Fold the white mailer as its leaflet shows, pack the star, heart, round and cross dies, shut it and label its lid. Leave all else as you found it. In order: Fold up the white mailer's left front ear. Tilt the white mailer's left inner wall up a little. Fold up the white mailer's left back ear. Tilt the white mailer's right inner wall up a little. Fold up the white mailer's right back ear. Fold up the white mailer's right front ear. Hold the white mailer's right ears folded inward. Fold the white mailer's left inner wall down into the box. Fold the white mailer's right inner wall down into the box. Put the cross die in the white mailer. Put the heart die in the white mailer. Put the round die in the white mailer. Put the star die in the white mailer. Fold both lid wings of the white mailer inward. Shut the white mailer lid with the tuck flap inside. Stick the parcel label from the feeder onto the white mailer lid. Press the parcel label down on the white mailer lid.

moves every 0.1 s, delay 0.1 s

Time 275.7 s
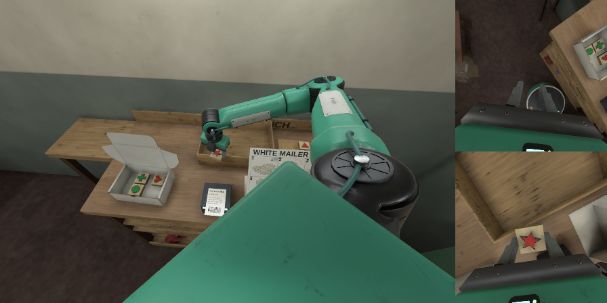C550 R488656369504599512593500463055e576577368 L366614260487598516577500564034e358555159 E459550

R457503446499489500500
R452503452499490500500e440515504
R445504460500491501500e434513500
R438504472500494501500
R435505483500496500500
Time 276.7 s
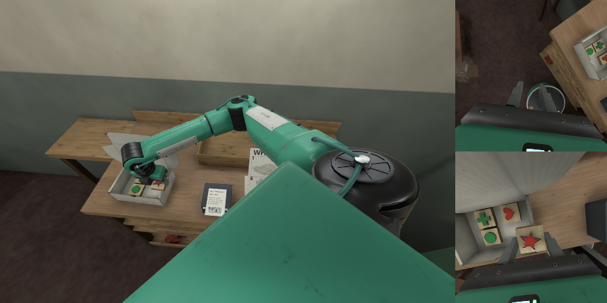C550 R427662337502599512599499487055e512590363 L366614259487598516577500564034e359555158 E459550

R487500501
hold
hold
hold
hold
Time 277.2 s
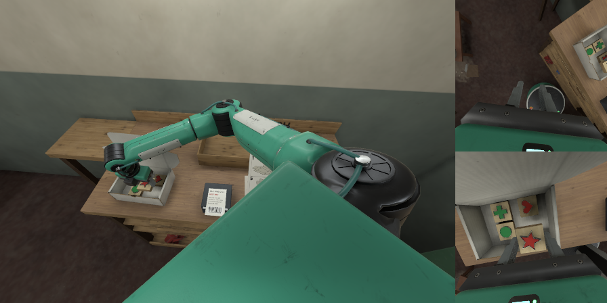C550 R416662337501599512599500488055e503591359 L366614260487598516577500564034e359555159 E459550

hold
R503499500
hold
R503499500
hold
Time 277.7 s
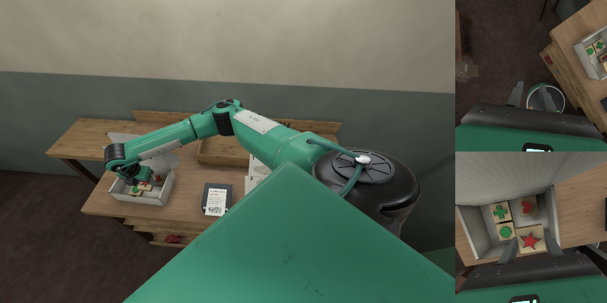C550 R417662337502599512599500488055e504590359 L366614260487598516577500564034e359555159 E459550

hold
R501527501
R501552502500499500500
R502555501
R501540502501500501512
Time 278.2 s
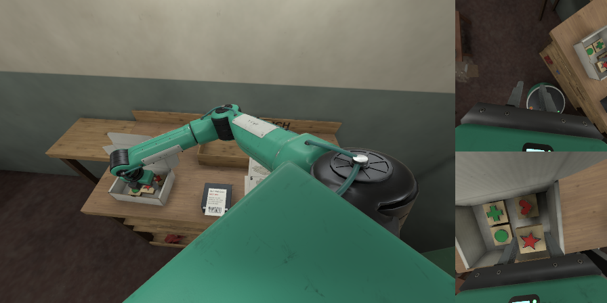C550 R417673337502599512599499488055e503595357 L366614260487598516577500564034e359556159 E459550

R502521501501500501500
R502506499
R501499500
R501495500
R501472498
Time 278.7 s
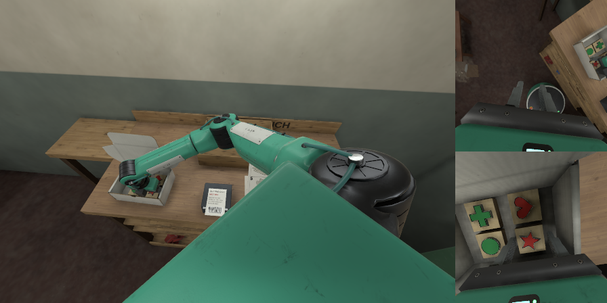C550 R417684338501599513599500489067e502600354 L366614260487598516577500564034e359555159 E459550

R500446496499500500467
R498433496499500501500
R496432498498501502500
R491433502496502505500
R486434506495502507500
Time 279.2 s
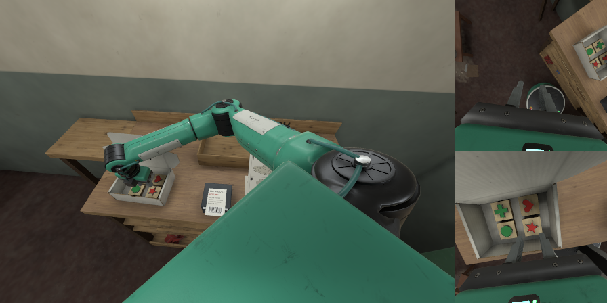C550 R416659337500599511599502488034e504589360 L366614260487598516577500564034e359556159 E459550

R485435509494502507500
R484435508494502508500
R484435508494503508500
R485435508494503508500e497479503
R485434509494502508500e494480501
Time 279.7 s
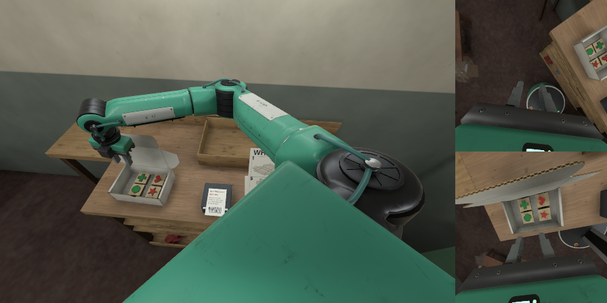C550 R407625340487599501598514483034e505575364 L366614259487598516577500564034e359555158 E459550

R486439508495502508500e493480500
R491461505497502505500e494487499
R498486501e497496499
Re498501499
R502500500
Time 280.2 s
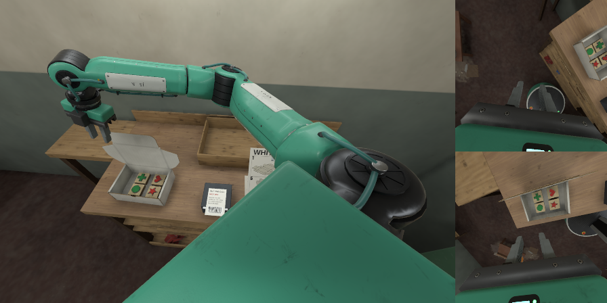C550 R401601343477597495595522479034e503567365 L366614259487598516577500564034e359555159 E459550

hold
hold
hold
R503499500
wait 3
E508499
E532497
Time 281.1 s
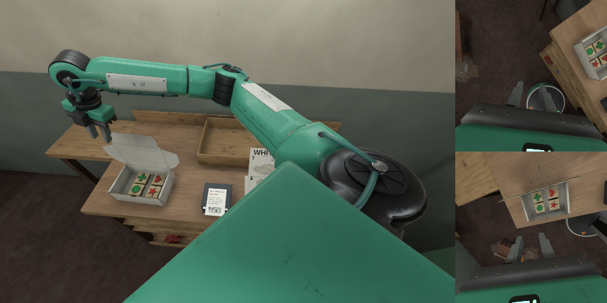C550 R401601344477597495595522479034e504567365 L366614260487598516577500564034e359555159 E459550

E565493
E598490
E620488
E625487
E612488
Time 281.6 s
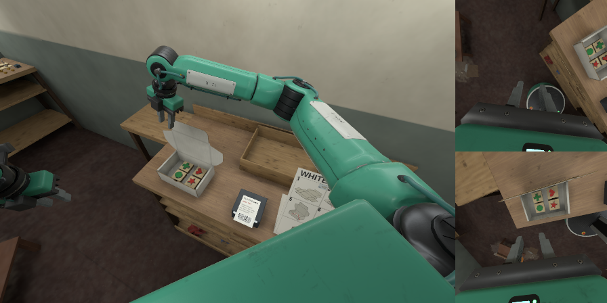C548 R455602374477597505578522442034e558568352 L389615311494598520596500528034e342556222 E483548

E582491
hold
hold
hold
hold
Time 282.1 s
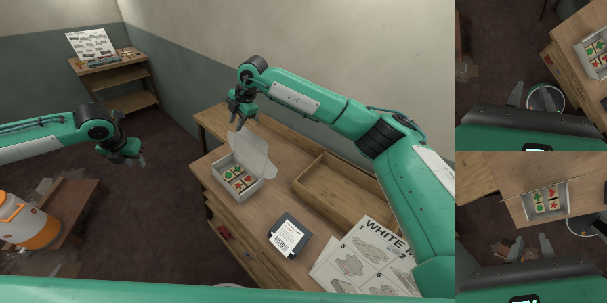C546 R508602381480597513554522419034e596568325 L424616345502598521600500493034e349557277 E503546

hold
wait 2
B500502498
B499508491
B498517481
B497526469
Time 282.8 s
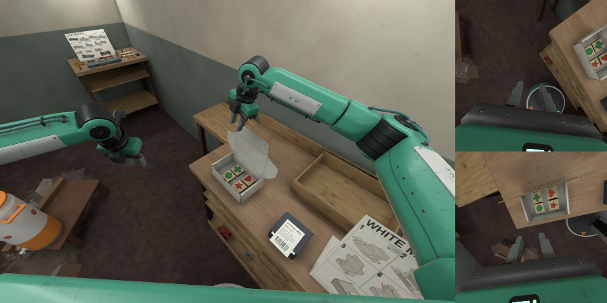C546 R508603381480597513553522418034e596568325 L424615345501598521600500493034e349557276 E503546

B496535459
B496543449
B496550441
B496556433
B496561428
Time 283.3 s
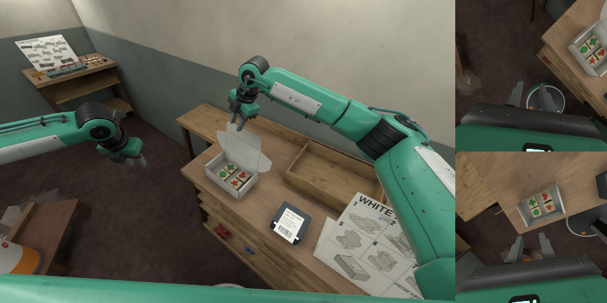C546 R508602381480597513553522418034e597568328 L424615345502598521600500493034e350557274 E503546

R500500499 B496565423
B495567421
B495569419
B496568420
B496566421
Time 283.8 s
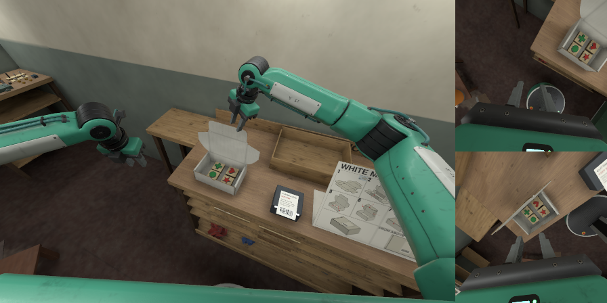C546 R508603381480597513553522418034e597569328 L424615345502598521600500493034e351557274 E503546

B496563425
B496558431
B496553438
B496546446
B496538454
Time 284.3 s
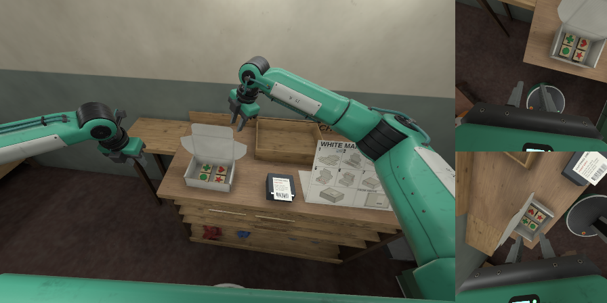C546 R508603381480597513554522418034e598568327 L425616345502598521600500493034e351557275 E503546

B497529465
B498520476
B499511487
hold
hold
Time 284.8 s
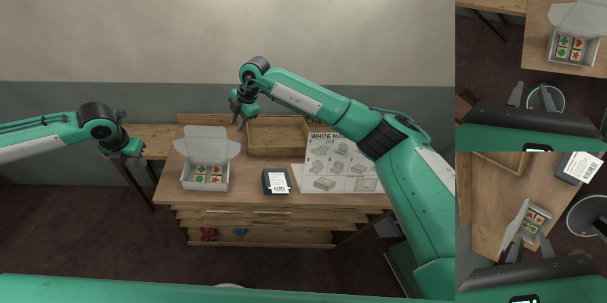C546 R509603381480597513553522418034e598569324 L425616345502598521600500493034e350557278 E503546

hold
hold
hold
hold
hold
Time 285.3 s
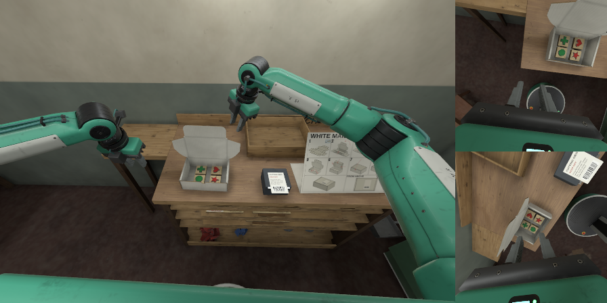C546 R508603381480597513553522418034e597568325 L425616345502598521600500493034e349557277 E503546

hold
hold
R501501498 L501500499
R501505499e498507501 L501505499e500506503
R501512499e498514501 L501513499e500514503
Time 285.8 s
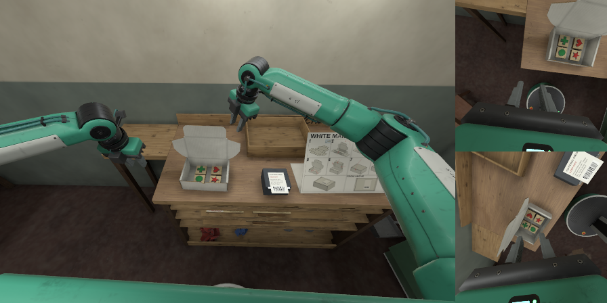C546 R508603381480597513553522418034e597568325 L424616345502598521600500493034e349557278 E503546

R501519499e498521501 L501519499e501521502
R501524499e499524500 L501524499e501524501
R501529499e498527500 L501528499e501526502
R501523498e498523500 L501522498e501522502
R501517498e498517501 L501516498e500517503
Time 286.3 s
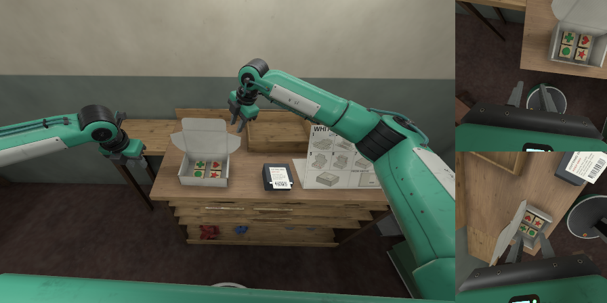C546 R508605381480597512554522418034e597568324 L425618345502598521600500493034e349557277 E503546

R501516498e498518501 L501516499e501518502
R501519499e498521501 L501519499e501521502
R501521499e498523501 L501521499e501523502
R501521499e498523501 L501521499e501523502
R501521499e499523500 L501521499e502523502
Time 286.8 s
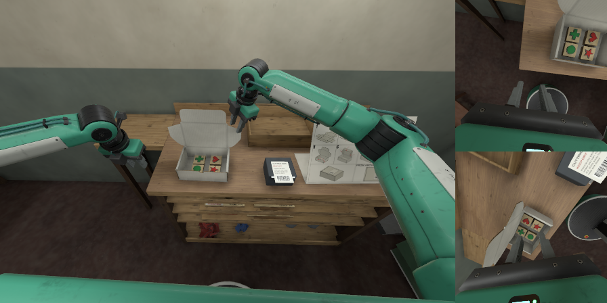C546 R508604381480597513554522418034e597568325 L424617345502598521600500493034e349556278 E503546

R501521499e499522500 L501521499e502522502
R501520498e499522500 L501520499e502521502
R501516498e498521501 L501516499e501521502
R501509499e498515501 L501509499e501516502
hold
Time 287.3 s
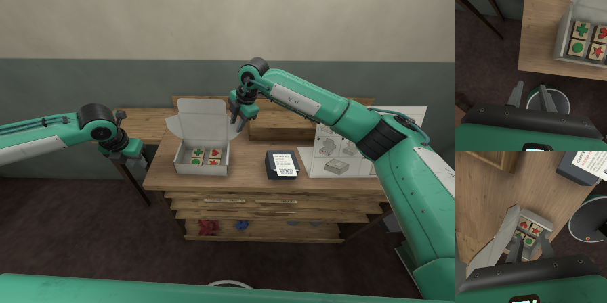C546 R508603381480597513553522418034e597568325 L424616345502598521600500493034e349556278 E503546

hold
L501499498
hold
hold
R506498509496510501500 L505496520502511497500
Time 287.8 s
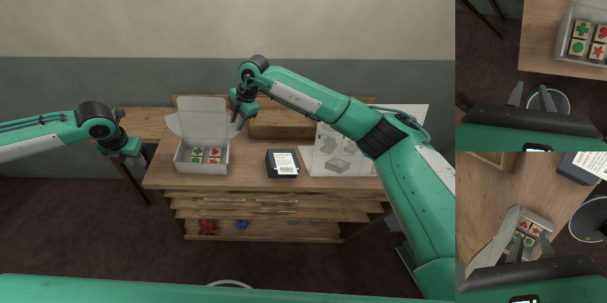C546 R508602381480597513553522418034e597568325 L424615345502598521600500493034e349556278 E503546

R510495518491519503500 L510492540504522495500
R511494523489523503500 L512490550504526494500
R511494523489524503500 L512490550504527494500
R511493523490524503500 L511489549505527493500e515500525
R510495521491523503500 L511489547505526493500e517501527
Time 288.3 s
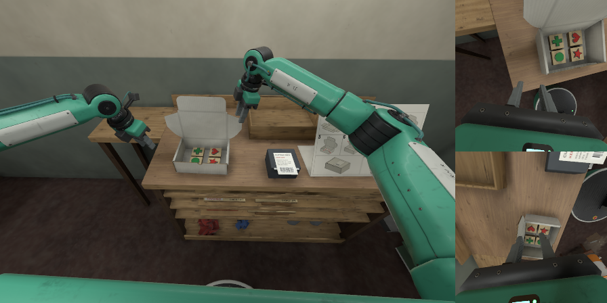C546 R512600391479598504520508402034e592566326 L429611367520596522588492454034e353557285 E503546

R506505517492519502500 L509489546506526494500e519504529
R502516512494514502500 L507490545506527494500e521506529
R500514507497508501500 L504492536505527494500e520505526
L502493526505526494500
R501498498 L499492520506526495500
